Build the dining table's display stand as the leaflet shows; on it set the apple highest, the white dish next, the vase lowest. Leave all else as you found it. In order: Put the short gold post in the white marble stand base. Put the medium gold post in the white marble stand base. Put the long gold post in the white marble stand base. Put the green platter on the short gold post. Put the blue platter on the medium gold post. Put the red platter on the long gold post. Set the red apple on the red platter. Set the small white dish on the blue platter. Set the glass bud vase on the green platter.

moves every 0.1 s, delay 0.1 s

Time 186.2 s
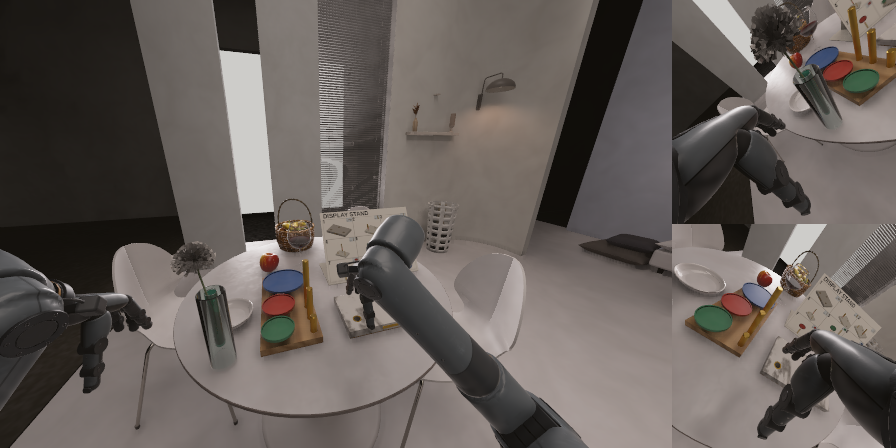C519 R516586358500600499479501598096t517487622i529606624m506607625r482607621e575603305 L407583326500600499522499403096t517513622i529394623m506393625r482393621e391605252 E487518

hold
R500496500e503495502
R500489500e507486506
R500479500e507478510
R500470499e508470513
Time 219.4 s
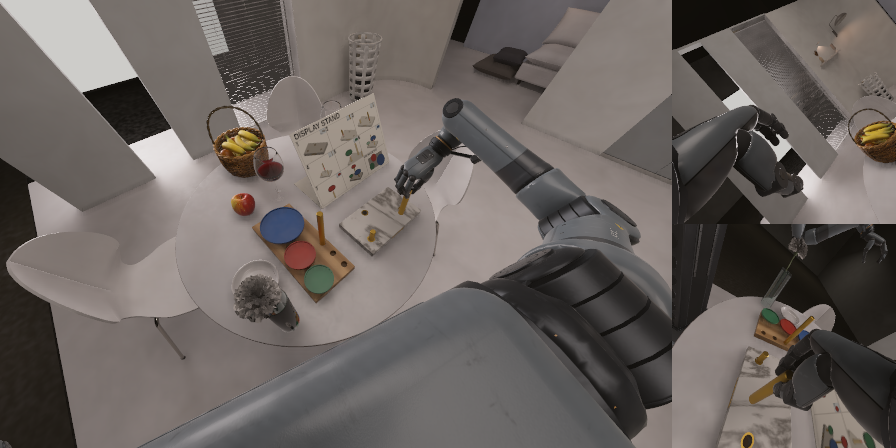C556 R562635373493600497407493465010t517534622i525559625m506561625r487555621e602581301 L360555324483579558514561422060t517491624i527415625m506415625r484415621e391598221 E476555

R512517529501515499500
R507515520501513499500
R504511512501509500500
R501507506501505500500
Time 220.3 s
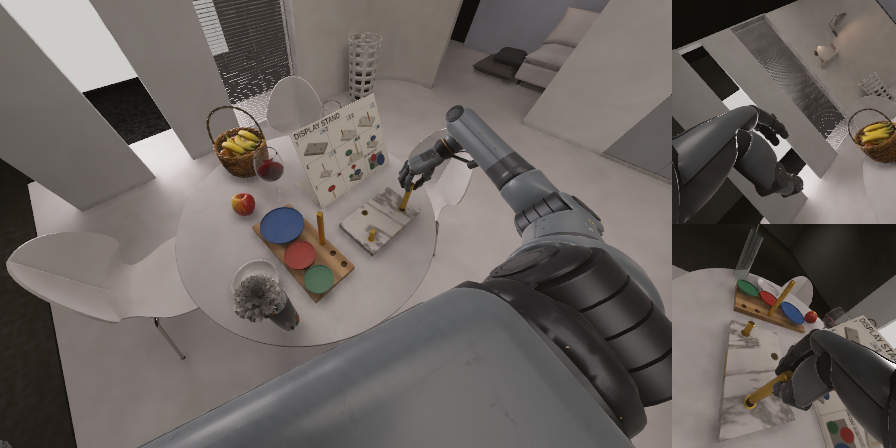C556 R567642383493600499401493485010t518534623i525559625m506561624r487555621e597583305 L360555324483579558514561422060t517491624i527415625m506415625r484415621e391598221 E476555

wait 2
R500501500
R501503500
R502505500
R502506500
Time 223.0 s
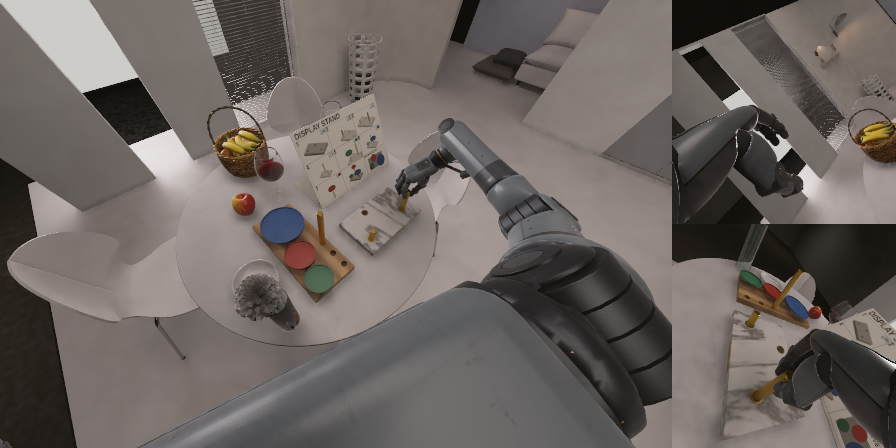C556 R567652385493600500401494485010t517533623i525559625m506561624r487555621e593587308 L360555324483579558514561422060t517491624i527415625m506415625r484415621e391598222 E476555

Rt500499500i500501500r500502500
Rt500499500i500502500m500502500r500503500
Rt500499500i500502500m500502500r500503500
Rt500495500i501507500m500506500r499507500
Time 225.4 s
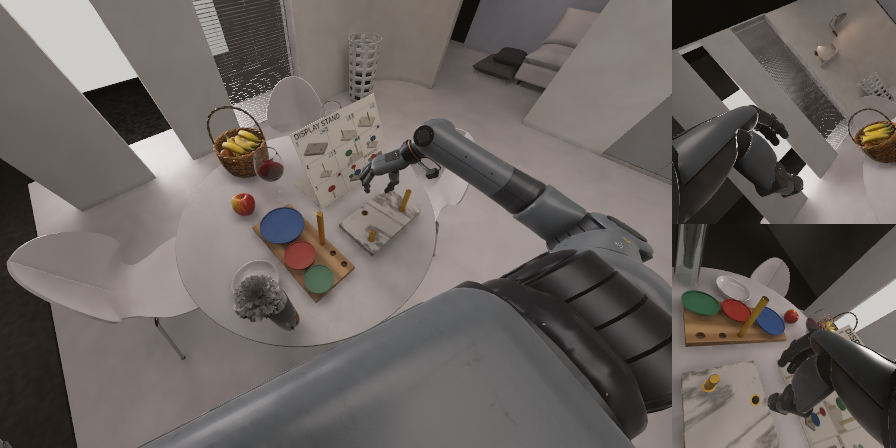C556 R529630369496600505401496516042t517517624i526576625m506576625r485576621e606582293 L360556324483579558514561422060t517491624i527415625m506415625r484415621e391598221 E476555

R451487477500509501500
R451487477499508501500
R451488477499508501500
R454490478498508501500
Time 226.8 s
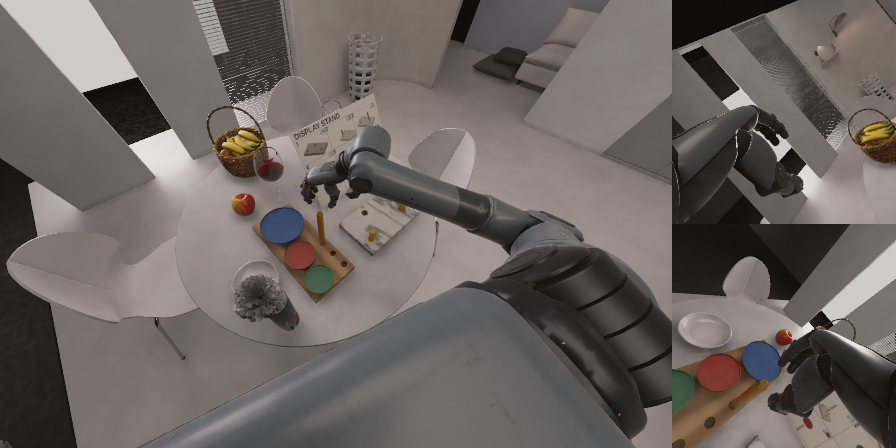C556 R491621351495600502407495536042t517517624i526576625m506576625r485576621e594591302 L360556324483579558514561422060t517491624i527415625m506415625r484415621e391598221 E476555

R499507498
R499512496
R499517495
R498519495
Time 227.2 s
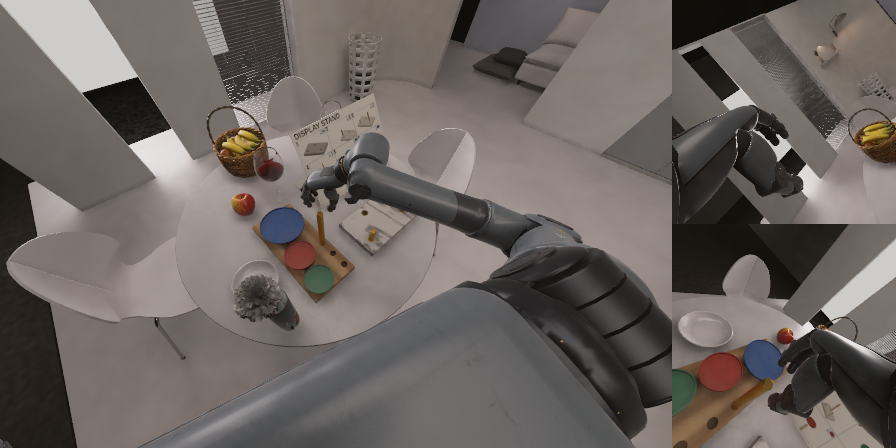C556 R491626349495600502407495537042t517517624i526576625m506576625r485576621e594593300 L360556324483579558514561422060t517491624i527415625m506415625r484415621e391598221 E476555

R498519495
R499517496
R500514498
R500510500
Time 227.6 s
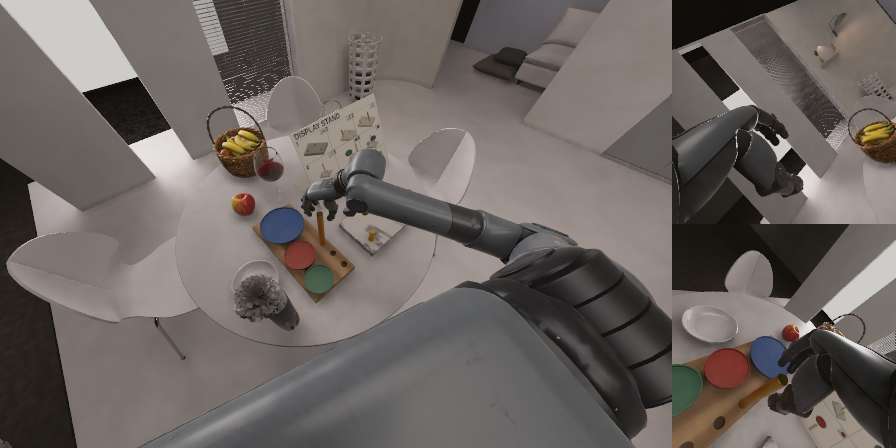C556 R490634348495600502407495537042t517517624i526576625m506576625r485576621e594596297 L360556324483579558514561422060t517491624i527415625m506415625r484415621e391598221 E476555

R500507500t500504500i500497500m500497500r500498500
R500504500t500509500i499491500m500491500r501492500
R500503500t500513500i499488500m500488500r501488500
Rt500512500i499487500m500488500r501488500
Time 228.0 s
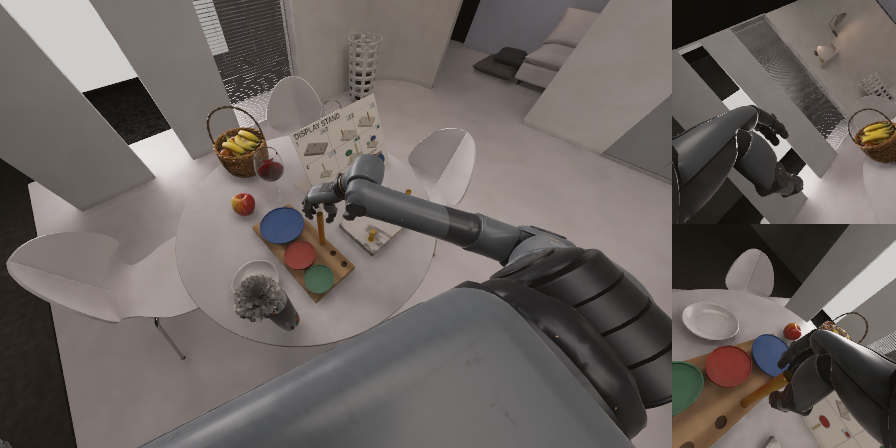C556 R490636348495600502407495537027t517525624i525569625m506569625r485569621e594596297 L360556324483579558514561422060t517491624i527415625m506415625r484415621e391598221 E476555

Rt500506500i500496500m500495500r501493500
Rt501508498i500494498m500497499r501494500
Rt502518494i499489496m500494498r501494500
Rt503527489i499483494m500491497
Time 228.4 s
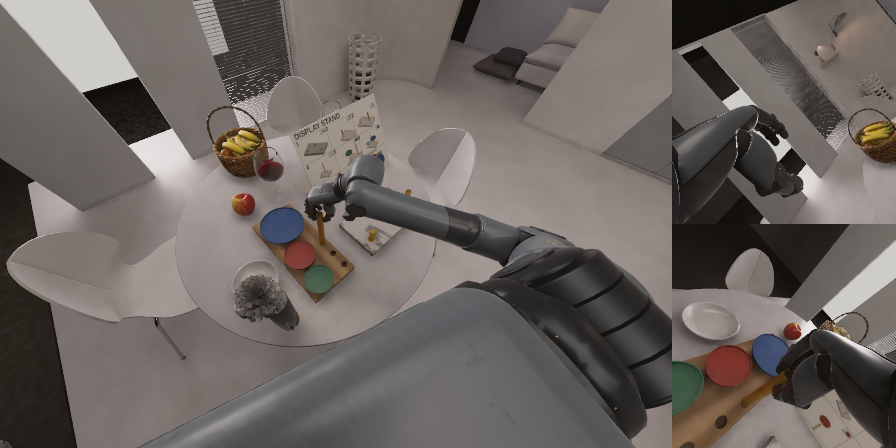C556 R490636348495600502407495537012t517533623i525562624m506563624r486559621e594596297 L360556324483579558514561422060t517491624i527415625m506415625r484415621e391598221 E476555

Rt503527488i499482493m500491496
Ri499483494m500490496r500498500
Rt505525490
Rt505523490i499484494m500490496
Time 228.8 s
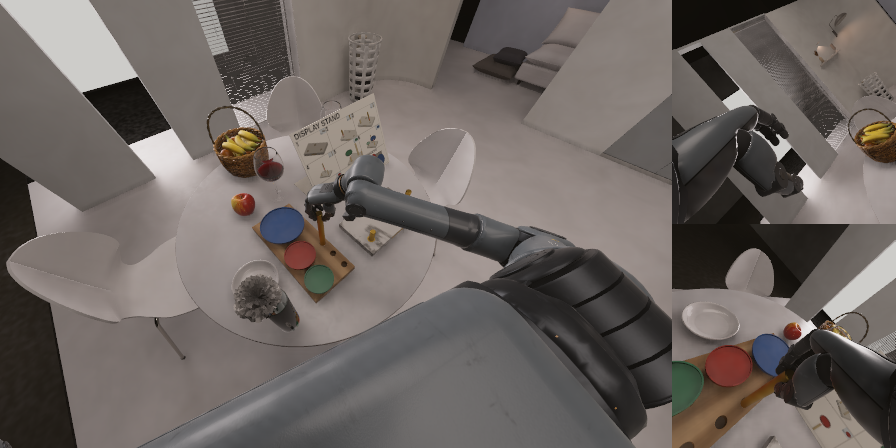C556 R490636348495600502407495537010t515535622i525561624m506562625r487556621e594596297 L360556324483579558514561422060t517491624i527415625m506415625r484415621e391598221 E476555

Rt505522491i499485494m500491496
Rt505524490m500490496
R500498499t505526489i499483494
R500496499t505527488i499483493m500489495
R500494500
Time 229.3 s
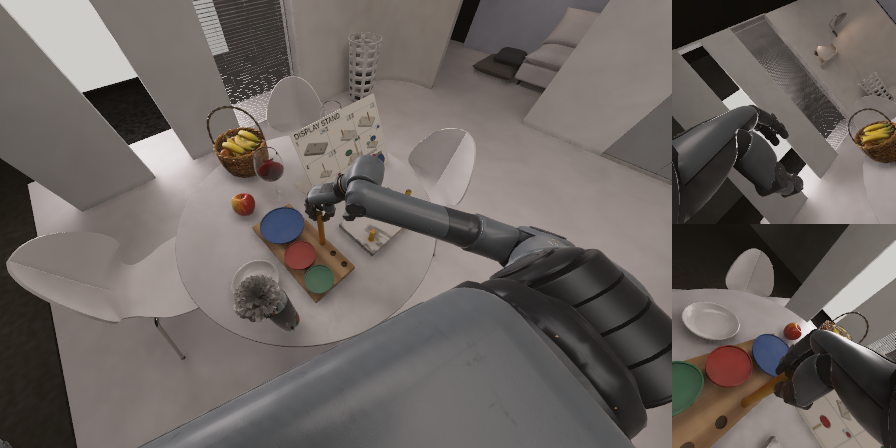C556 R490636347495600502407495537010t516535623i525561624m506562625r487556621e594596297 L360556324483579558514560422060t517491624i527415625m506415625r484415621e391598221 E476555

R500493500t506527488i499482493
R500489500
R500484499
R500479499
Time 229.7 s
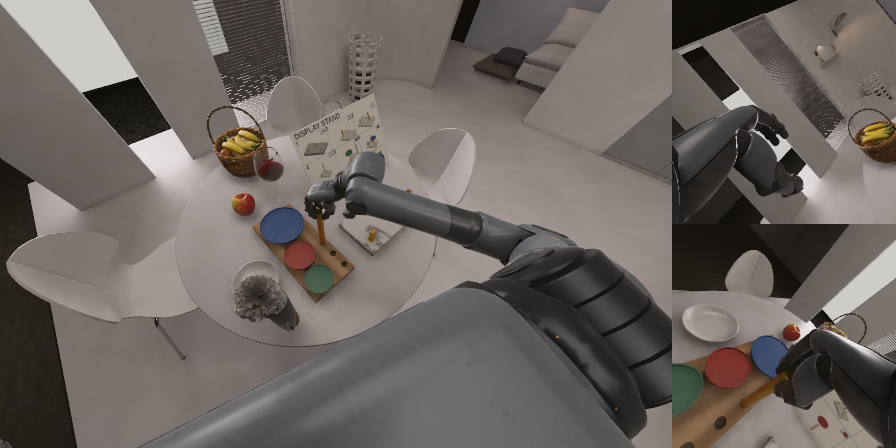C556 R490632348495600502407495537010t516535623i525561624m506562624r487556621e594595298 L360556324483579558514561422060t517491624i527415625m506415625r484415621e391598221 E476555

R500477500
R500480500
R500485499
R501491500
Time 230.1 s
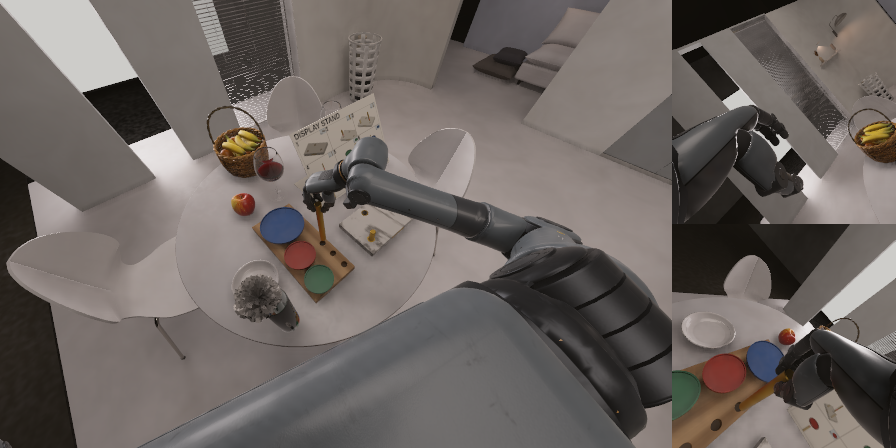C556 R490624347495600502407495537010t516535623i525561625m506562624r487556621e594592300 L360556324483579558514561422060t517491624i527415625m506415625r484415621e391598221 E476555

R500496500
R500499500
hold
hold
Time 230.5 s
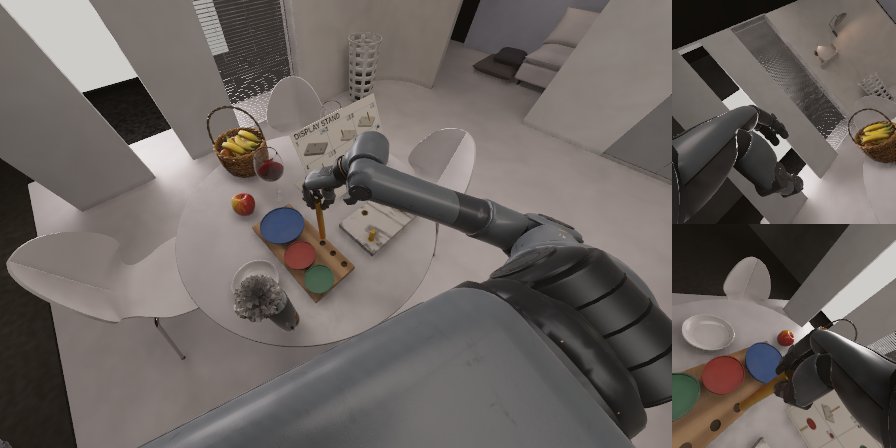C556 R490622348495600502407495537010t516535623i525561625m506562624r487556621e594592301 L360556324483579558514561422060t517491624i527415625m506415625r484415621e391598221 E476555

R504499502500499500500
R508499506500498501500
R516499513500496501500
R524499520500494501500
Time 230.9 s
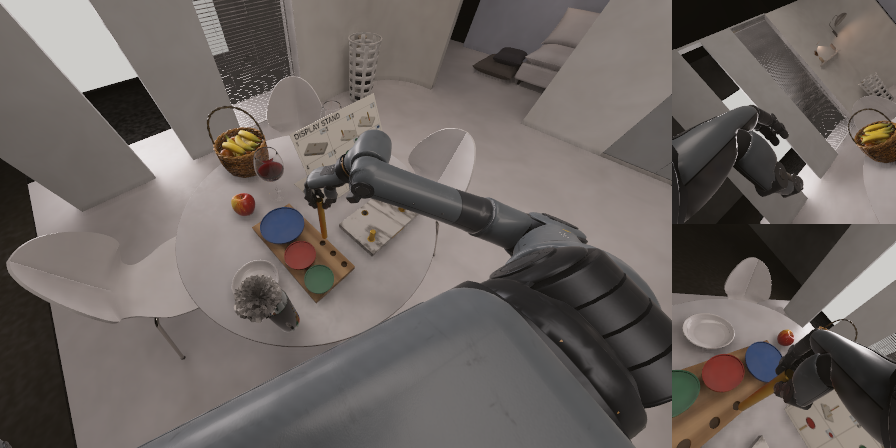C556 R493622349494600501407494535010t516535623i525561625m506562624r487556621e597590300 L360556324483579558514561422060t517491624i527415625m506415625r484415621e391598221 E476555

R532499526500493500500e512488497
R536500529500493500500
R538502531500493501500
R539503532500493501500
